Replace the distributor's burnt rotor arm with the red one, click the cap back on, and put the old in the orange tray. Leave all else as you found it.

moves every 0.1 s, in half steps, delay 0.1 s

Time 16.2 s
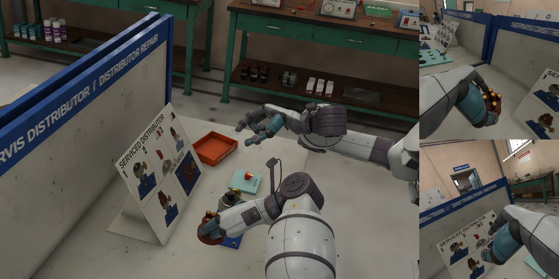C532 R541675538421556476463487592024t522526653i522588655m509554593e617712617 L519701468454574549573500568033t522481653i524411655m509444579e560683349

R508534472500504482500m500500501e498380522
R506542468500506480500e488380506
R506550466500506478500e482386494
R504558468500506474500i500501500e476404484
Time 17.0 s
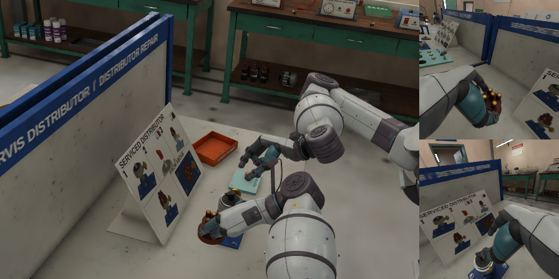C532 R544699526438577484472497596022t522529653i523587655m509554593e610670617 L519700468454574549573500568033t523480653i524410655m509444579e560683349

R496536494500504486500e488470486
R498520498500502492500e496482496
hold
hold
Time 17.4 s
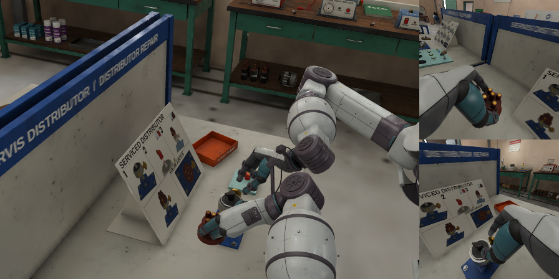C532 R543709525446583487476499597022t522529653i523587655m509554593e607663613 L519700468454574549573500568033t523480653i524410655m509444579e560684349

hold
R500500500
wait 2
R492506498t500501500 Lt505465492
R484514496
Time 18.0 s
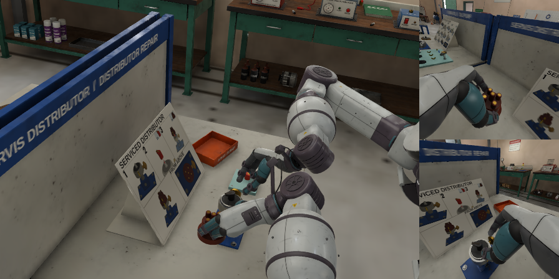C532 R543709525447584487476500597022t522529653i523587655m509554593e607663613 L519700468454574549573500568033t523480653i524410655m509444579e560684349

R476524496
R472530494
R476528494498500500500
R482524496t500502500i500499500e492506492
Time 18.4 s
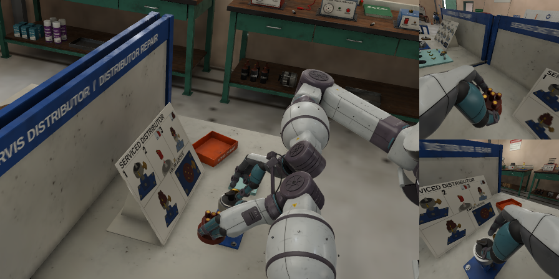C532 R538714524447584487476500597021t522529653i523587655m509554593e605666612 L519700468454574549573500568033t525481653i524410655m509444579e560684349

R490516498500500500500t500505500i500496500e496502498
R494508498
R498506500t499504500i500496500
Rt500504500i501496500
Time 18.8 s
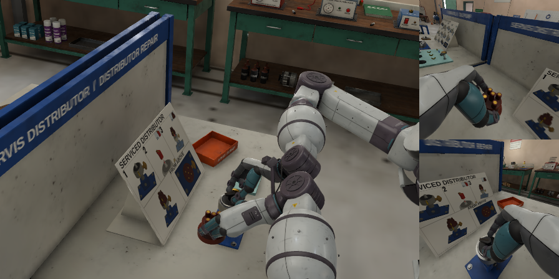C532 R536717523447584487476500597015t522534653i523583655m509554593e603667611 L519700468454574549573500568033t525481653i524410655m509444579e560683349

Rt500504500i501496500
Rt500504500i500496500
Rt500499500i500496500
Ri500496500
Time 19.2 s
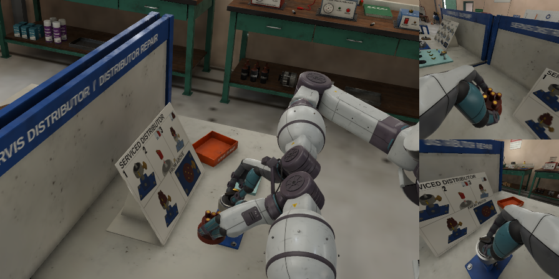C532 R536718523447584487476500597009t521537654i523579655m509554593e603668611 L519700468454574549573500568033t525481653i524410655m509444579e560683349

Ri501496500 Lt502464491
Ri501496500
Ri500495500
Rt500504499i500498499
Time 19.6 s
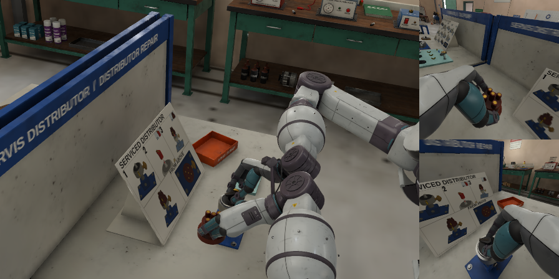C532 R536718524447584487476500597009t521535653i524574655m509554593e603668611 L519700468454574549573500568033t524480653i524410655m509444579e560683349

Rt501508498i501495498m500500497
Rt501512497i502491496m500499496
R500498498t501512497i502489496m500499496
R500494500i501490497m500500496
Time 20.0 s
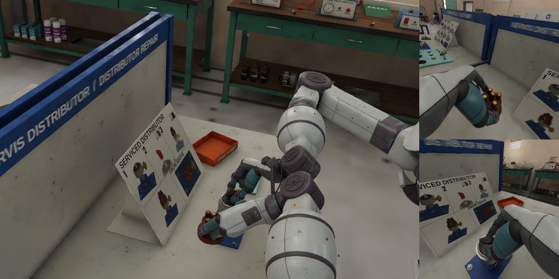C532 R536718523447584487476500597006t521538653i524573654m509554590e603668611 L519700468454574549573500568033t524480653i524410655m509444579e560683349

R500486500t501510498m500500496
R500472500500498500500m500500496
R500460504500494500500m500500496
R500454514500486500500e538470531
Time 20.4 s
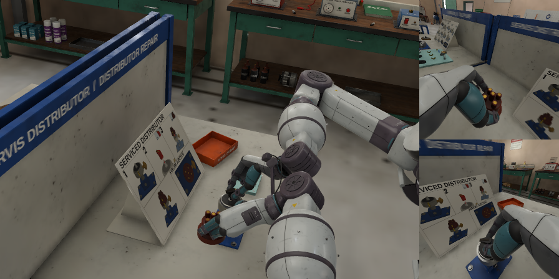C532 R536714523448584486474500597006t521538653i524574654m509554585e604666611 L519700468454574549573500568033t524480653i524410655m509444579e560683349

R500452528500476500500m500500496
R497462548500470500500
R495480562500466500500
R495504570500464500500t502510497m500501498e615526574
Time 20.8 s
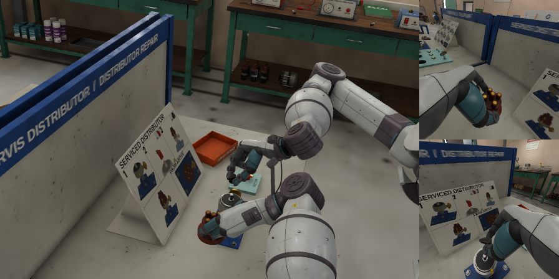C532 R535705530451584477457500590006t521538653i524573654m509554581e616662620 L519700468454574549573500568033t524480653i524410655m509444579e560683349

R495524570498464502500e619530566
R495542562498464502500
R495556556498464502500
R495564548498464500500
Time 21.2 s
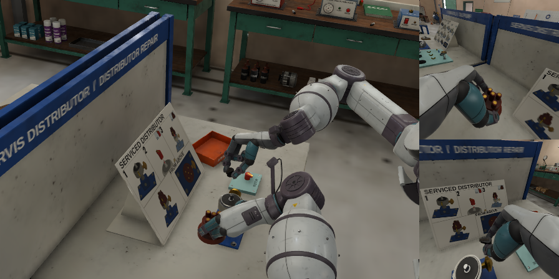C532 R534711543459584465435500576006t521538653i524573654m509555579e639668634 L519700468454574549573500568033t524480653i524410655m509444579e560683349

R495568544498464500500
R495570538500464502500
R496572532500464502500e554524515
R496574524498464502500e542518511
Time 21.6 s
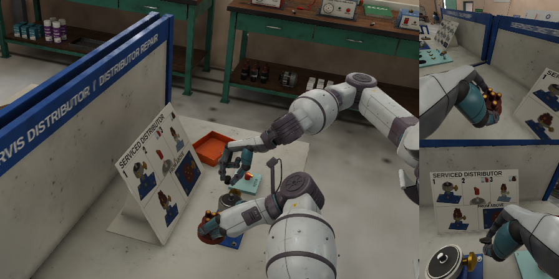C532 R533725552470585456417500555006t521538653i524573654m509555579e655677639 L519700468454574549573500568033t524480653i524410655m509444579e560683349

R496574520498464500500
R498568516498468500500
R498562510498474500500
R498552506498482500500
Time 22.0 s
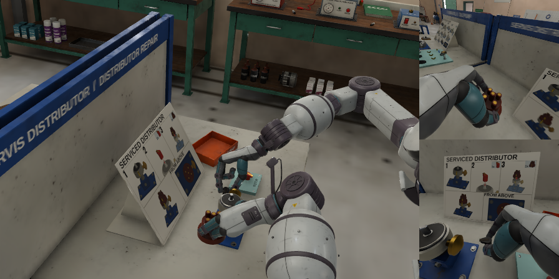C532 R533740555483584449406500533006t521538653i524573654m509555579e661681641 L519700468454574549573500568033t524480653i524410655m509444579e560683349

R500538502500488500500
R502526500500494500500
R500516500t502508499i501492498m500501500
R500508500t501503499i501497499m500501500
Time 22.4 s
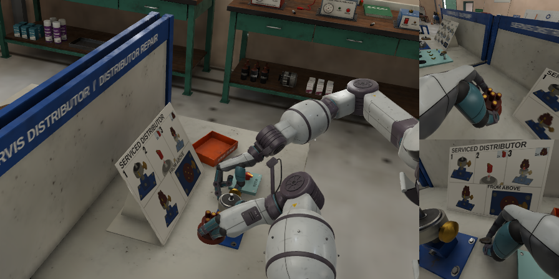C532 R533748555487584448403501525006t521538653i524574654m509555579e661683641 L519700468454574549573500568033t524480653i524410655m509444579e560683349

R500504500t500499500i500501500m500499500
Rm500499500
Rt500499500
Ri500501500
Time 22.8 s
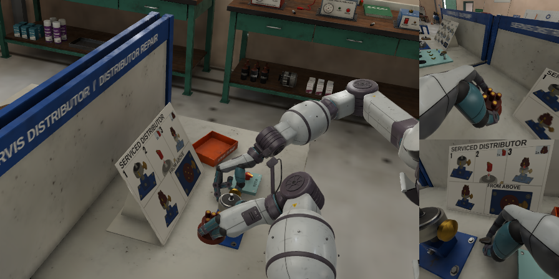C532 R533748555487584448403500525009t521536653i524575655m509555579e660684641 L519700468454574549573500568033t524480653i524410655m509444579e560683349

Rt500497500i499503500
Rt500495500i499508500m500500502
Rm500500505
hold
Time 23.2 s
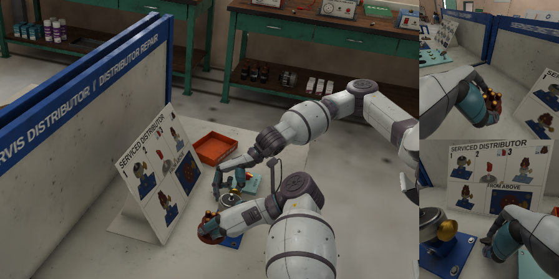C532 R533748555487584448403500525015t521532653i523581655m509555580e660684640 L519700468454574549573500568033t524480653i524410655m509444579e560683349

Rt501499500m500500509
hold
Rm500501505
Rt500501500m500500503
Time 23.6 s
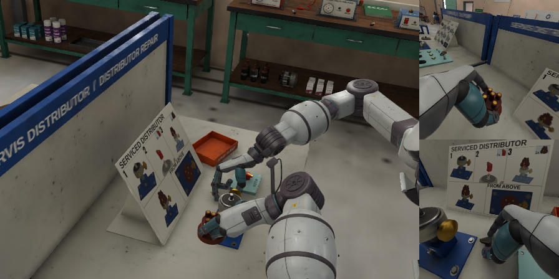C532 R533748555487584448403500526018t521531653i523584655m509554590e660684640 L519700468454574549573500568033t524480653i524410655m509444579e560683349

hold
R500498500t500500501i500502500m500500502
R500492502500498500500e500490500
R502482504500496500500t500499500e502484500 Lt502464492
R502468510498490500500
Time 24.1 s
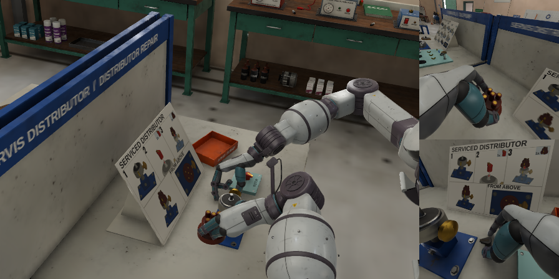C532 R533747556487584447403500524019t521531654i523585655m509555592e660683641 L519700468454574549573500568033t524480653i524410655m509444579e560683349

R504460516498480500500
R506458528496472500500
R507460538496468500500
R509468546494466500500
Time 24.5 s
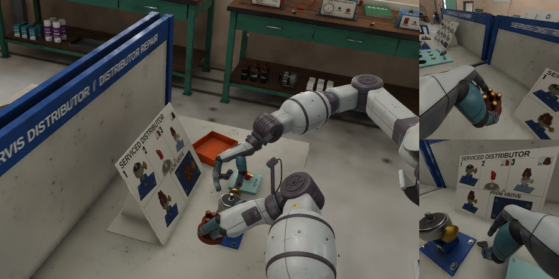C532 R534739560496583445400501509019t521531653i523586655m509555593e663679641 L519700468454574549573500568033t523480653i524410655m509444579e560683349

R511478552494464500500
R513488556494464498500
R513492556494464498500
R513496556494464498500e486510498
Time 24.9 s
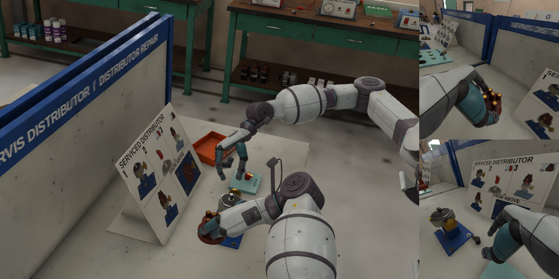C532 R538734571511581442401501483019t521531653i523586655m509555593e666681641 L519700468454574549573500568033t523480653i524410655m509444579e560683349

R513498558494464498500
R513496558494464498500
R513498556494462496500
R515502554496462496500
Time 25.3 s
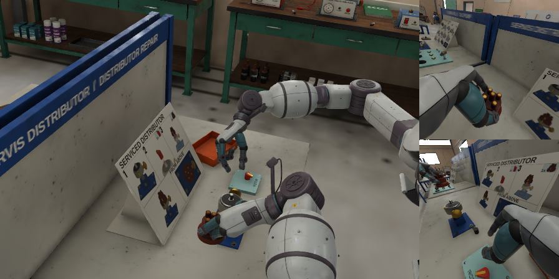C532 R541733584526579444409500457019t521531653i523586655m509555593e662684641 L519700468454574549573500568033t523480653i524410655m509444579e560684349

R515510550496464496500
R515520538496466496500e454508487
R514526526498470496500
R512524514500478496500
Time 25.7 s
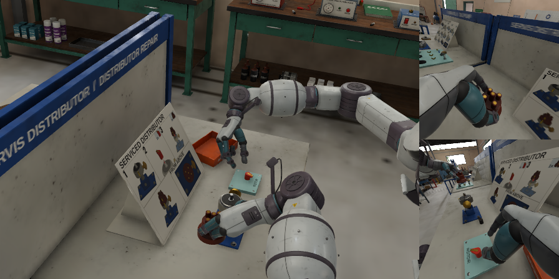C532 R545736594541576450423499436019t521531653i523586655m509555593e653686639 L519700468454574549573500568033t523480653i524410655m509444579e560683349

R508520506500486496500
R504512502500492496500
hold
hold
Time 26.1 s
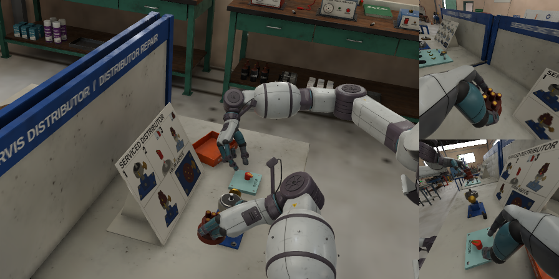C532 R547739595547575453429500429019t521531653i523586655m509555593e649688637 L519700468454574549573500568033t523480653i524410655m509444579e560683349

hold
hold
R506504494t500501500i500499500
R514508486t500505499i500495499m500499499
R522514478500502500500t500501500i500499500m499500500
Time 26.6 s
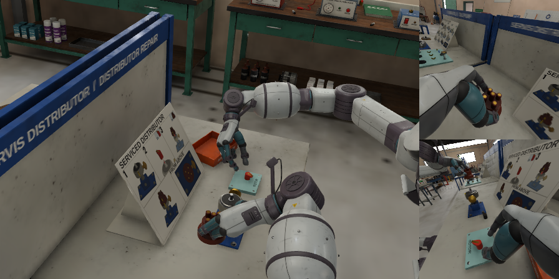C532 R547739595547575454429500429019t521531653i523585655m509555593e649688637 L519700468454574549573500568033t523480653i524410655m509444579e560683349

R526520476t500505499i500496499m500500499
R522522480500502502500t500499501i500501501m500500501
R516520484i500500501
R510514490t500502501i500497501
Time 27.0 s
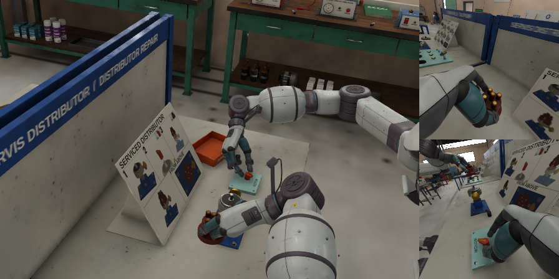C532 R552743590546576453429500430014t521535653i523582654m509554592e654689639 L519700468454574549573500568033t523480653i524410655m509444579e560683349

R504510494t500505500i500494500
R502506498t500506500i501493500
Rt500506500i501493500
Ri501493500
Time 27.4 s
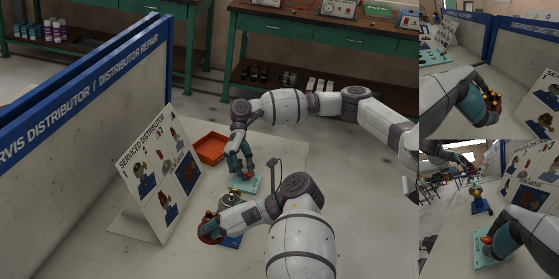C532 R554745589546576453428500430009t522537654i523578655m509554593e655690639 L519700468454574549573500568033t523480653i524410655m509444579e560683349

Rt500503499i501495499
R500502498t500507497i501492496m500500497
Rt501512496i502488495m500499496
Rt500509497i501492497m500499496
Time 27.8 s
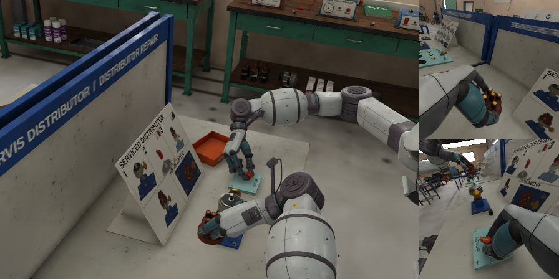C532 R554745589546576453428500430007t522538654i524575655m509554592e655690639 L519700468454574549573500568033t523480653i524410655m509444579e560683349

Rt500506498i501496499m500500496
Rm500500496
Rt500506499m500500496
Ri500495499m500500496
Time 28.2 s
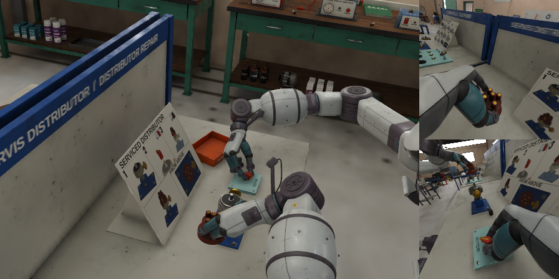C532 R554746588546576453428500430006t522538653i524575655m509554587e655690639 L519700468454574549573500568033t523480653i524410655m509444579e560683349

hold
R500498500t500505499m500501498
R500492500500502500500e504488502
R500484500500504500500
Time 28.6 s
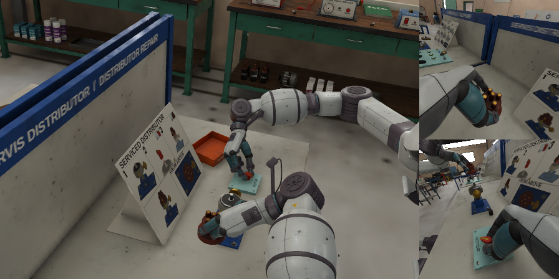C532 R554745589546576453428500430006t522539653i524575655m509554583e655690639 L519700468454574549573500568033t523480653i524410655m509444579e560683349

R500466498500512500500
R502454496500522500500
R502448490500530500500
R500446484500534500500i501494498
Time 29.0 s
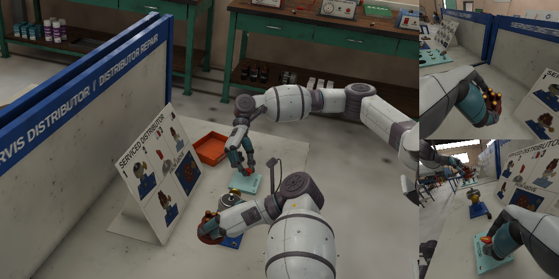C532 R554739588541576449422500437006t522538653i524575655m509555582e660687640 L519700468454574549573500568033t523480653i524410655m509444579e560684349

R496450476500536500500t500507498i501493498m500500499
R494454468498538502500t500508498i501492498m500501498
R493460462498538502500t501510498i501491498m500501497e554478507
R493466458500538500500t501511497i501490497
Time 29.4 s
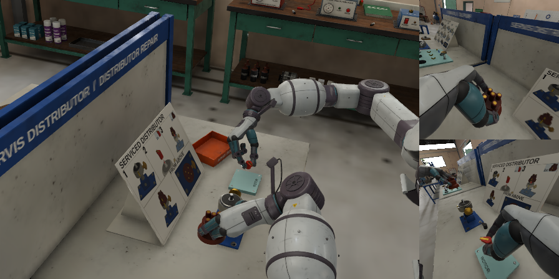C532 R552728582527576440408501460006t522539653i524575655m509555581e672683642 L519700468454574549573500568033t523480653i524410655m509444579e560684349

R491470452500538500500t502512497i502489496
R491474450500540502500
R491478450500540502500
R491476450500538502500
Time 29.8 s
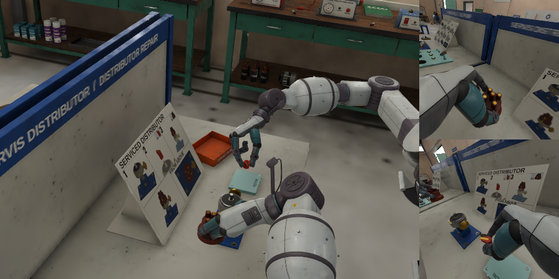C532 R549722572509576435401501488006t522539653i524575655m509556579e679680643 L519700468454574549573500568033t523480653i524410655m509444579e559684349

R491478448500536502500
R491480448500536500500
R489480448500536500500
R489480448500536500500
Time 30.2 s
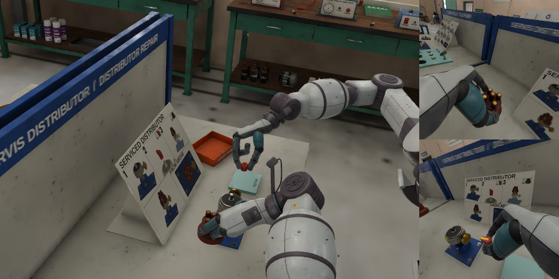C532 R546717561491576435401501515006t522539653i524575654m509556579e681677643 L519700468454574549573500568033t523480653i524410655m509444579e559684349

R491480446500538502500
R489480446500538502500e448484493
R489478446500538500500
R487478444500538500500
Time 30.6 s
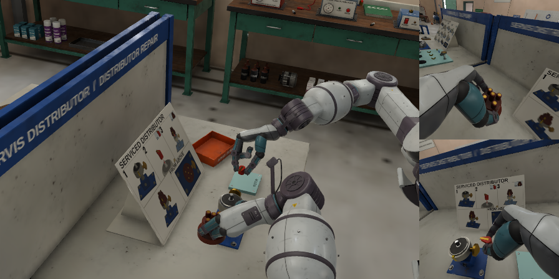C532 R543712550473575440409500542006t522539653i524575654m509556579e673675642 L519700468454574549573500568033t523480653i524410655m509444579e560684349

R487482444502538500500
R487480444502538500500e390478474
R487482442500538500500e381470464 Le500498500
R487488442500538498500 Lt504464491
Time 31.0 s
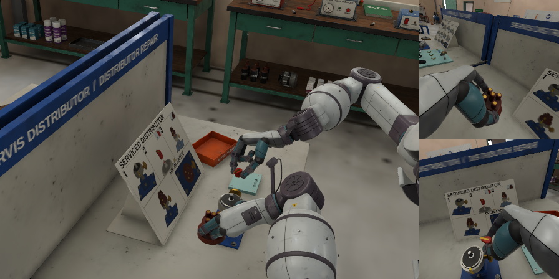C532 R540707538457575450424500565006t522539653i524575654m509556579e654671639 L519700468454574549573500568033t523480653i524410655m509444579e559684350

R487496444502538498500
R489512446502538498500
R491520458502532498500e391490438
R494528474502524498500e423496451
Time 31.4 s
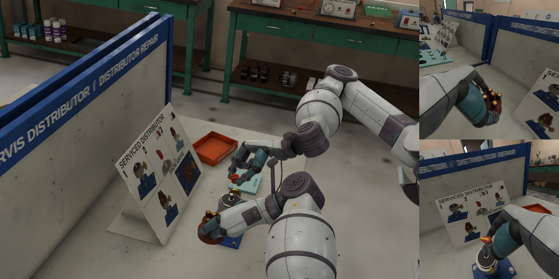C532 R537706527444574463445501584006t522539653i524575654m509556579e627667628 L519700468454574549573500568033t524480653i524410655m509444579e560683349

R498526488502514498500
R500518496502506498500t501511497i501491498
R500508500t501507498i500494499m500500499
Rt501505499i500496499m500499500
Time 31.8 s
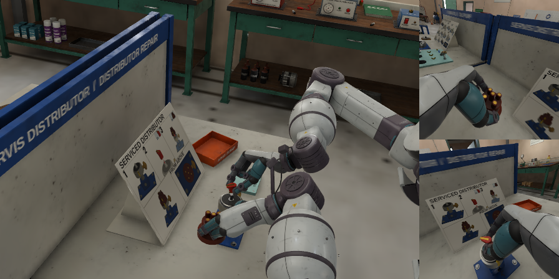C532 R536710523441575471456500590006t522539653i524575655m509556579e617667621 L519700468454574549573500568033t524480653i524410655m509444579e560683349

R500502500i501495499m500500501
Rm500500502
Rm500500502
hold
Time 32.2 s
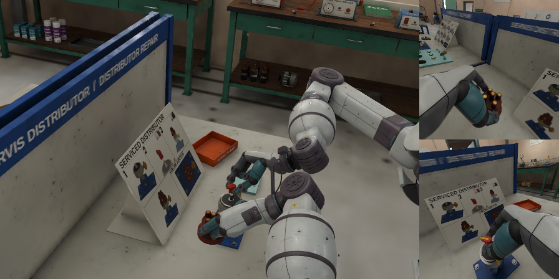C532 R536711523441575471456500590007t522539653i524576655m509556580e616667621 L519700468454574549573500568033t524480653i524410655m509444579e560683349

hold
R500502500
R500504500
R498508500
R498510498
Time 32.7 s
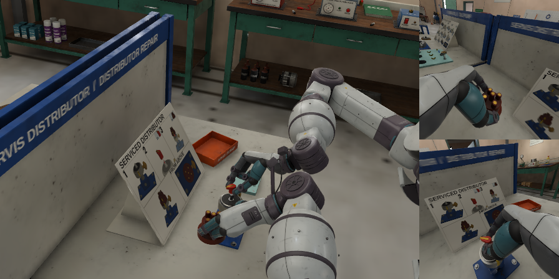C532 R536711524441575471456500590007t522539653i524576655m509555581e616668621 L519700468454574549573500568033t524480653i524410655m509444579e560683349

R500510498
R500510500
R500510500
R500510500
